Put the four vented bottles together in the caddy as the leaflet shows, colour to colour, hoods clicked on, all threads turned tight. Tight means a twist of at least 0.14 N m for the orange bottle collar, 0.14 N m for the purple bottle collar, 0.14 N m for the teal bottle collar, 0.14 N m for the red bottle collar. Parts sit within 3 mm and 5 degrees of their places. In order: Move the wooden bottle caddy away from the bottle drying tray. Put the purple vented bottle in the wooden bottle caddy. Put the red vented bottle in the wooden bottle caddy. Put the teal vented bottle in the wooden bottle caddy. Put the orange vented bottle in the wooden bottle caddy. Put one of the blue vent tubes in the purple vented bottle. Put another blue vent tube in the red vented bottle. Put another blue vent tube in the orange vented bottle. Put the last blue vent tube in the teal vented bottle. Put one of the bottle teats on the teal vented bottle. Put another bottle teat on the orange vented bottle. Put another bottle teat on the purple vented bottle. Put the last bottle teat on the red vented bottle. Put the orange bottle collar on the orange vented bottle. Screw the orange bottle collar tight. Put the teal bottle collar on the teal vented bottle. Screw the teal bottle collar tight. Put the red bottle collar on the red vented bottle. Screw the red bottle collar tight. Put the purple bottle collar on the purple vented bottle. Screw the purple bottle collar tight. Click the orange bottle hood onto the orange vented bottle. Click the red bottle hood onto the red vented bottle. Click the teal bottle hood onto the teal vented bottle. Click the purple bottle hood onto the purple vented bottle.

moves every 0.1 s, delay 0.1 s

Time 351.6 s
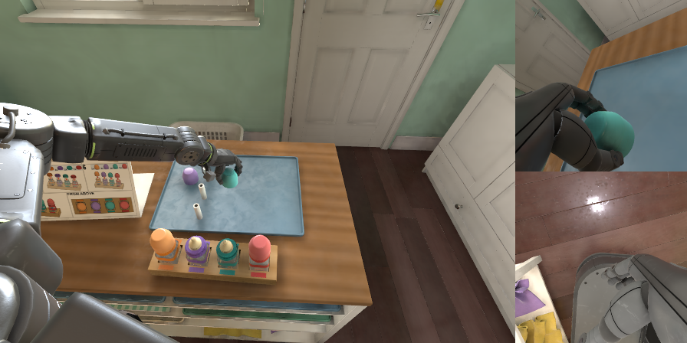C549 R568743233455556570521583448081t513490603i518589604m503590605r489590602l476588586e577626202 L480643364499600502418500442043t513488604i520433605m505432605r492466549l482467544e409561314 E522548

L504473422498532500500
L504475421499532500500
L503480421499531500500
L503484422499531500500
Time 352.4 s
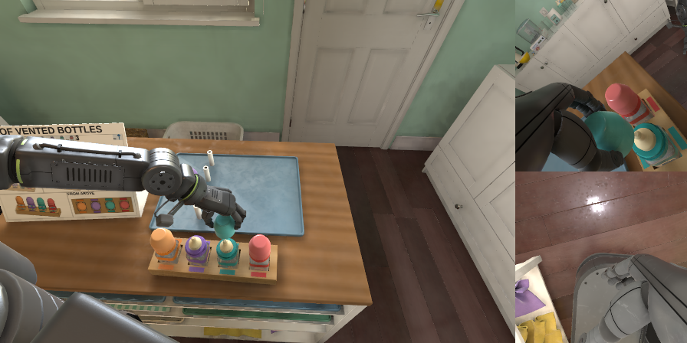C549 R568743234455556570521583448081t513490603i518589604m503590605r489590602l476588586e577626203 L481633320500600501400500501043t513488604i520433605m505432605r492465548l482466543e394558301 E522548

hold
hold
hold
hold
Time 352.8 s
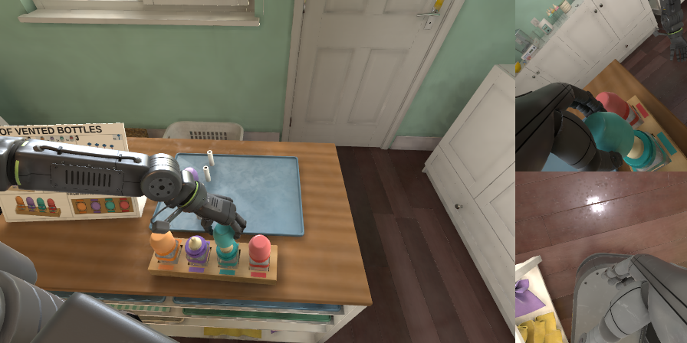C549 R568743233455556570521583448081t513490603i518589604m503590605r489590602l476588586e577626202 L481633317500600500400500505043t511489604i520433605m505433605r492464547l482465543e394558301 E522548

L499506498
L499515498499500499500
L499528498t504470492r499499500
L499536499
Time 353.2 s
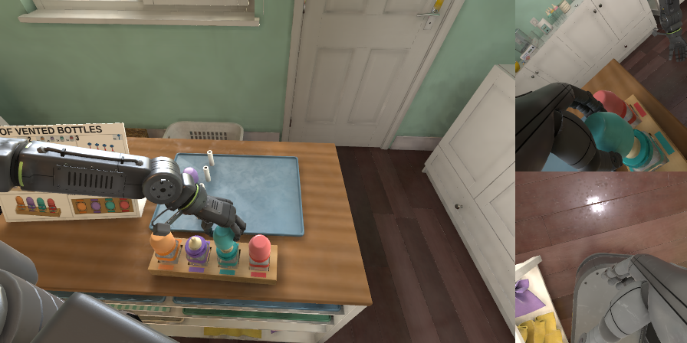C549 R568743233455556570521583448081t513490603i518589604m503590605r489590602l476588586e577626203 L481638317500600499400500505043t511489604i520433605m505433605r492464547l482465543e395559302 E522548

L499533499
L500525499
L500517499
L500512499
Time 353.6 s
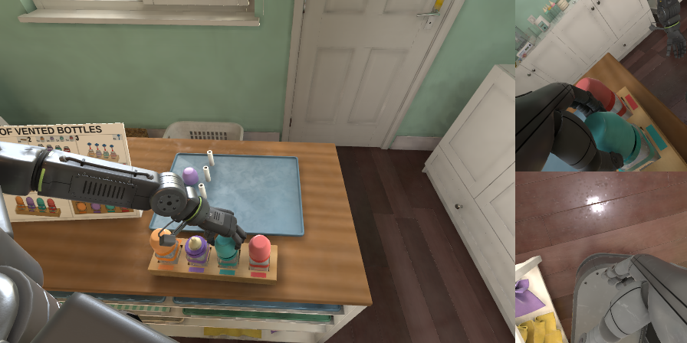C549 R568743233455556570521583448081t513490603i518589604m503590605r489590602l476588586e577626203 L481647317501600499400501505045t512490604i521433605m505432605r491464547l482465543e398562305 E522548

L499513499
L498514500
hold
hold
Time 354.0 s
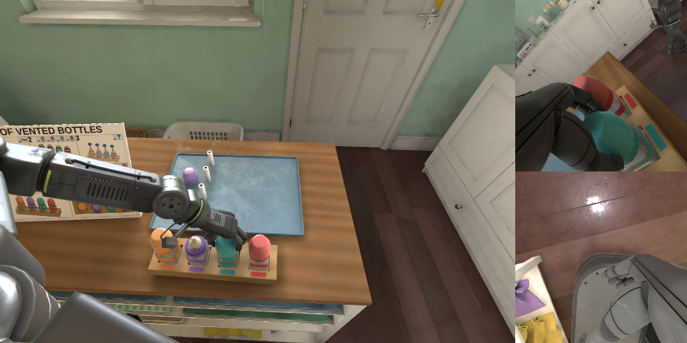C549 R568743234455556570521583448081t513490603i518589604m503590605r489590602l476588586e577626203 L481649318501600499400501505047t512492604i520433605m505432605r491464547l482465543e399563306 E522548

hold
L498505499t501483498i499508499m500508498
L498502499t500499500i500501500m500501500
L498501499t500501500i500499500m500499500
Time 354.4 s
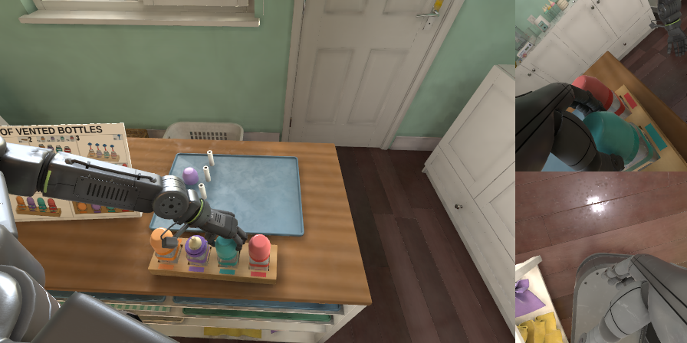C549 R568743234455556570521583448081t513490603i518589604m503590605r489590602l476588586e577626203 L481648318501600499400501505049t511493604i520432605m505431605r491464547l482465543e399563306 E522548

L498498499t500501500i500499500m500499500
L499485499500498500500t500501500i500498500m500499500
L498470503500495500500t500502500i500498500m500498500
L490461518500486500500t501507500i500492500m500492500r500502502l500501503
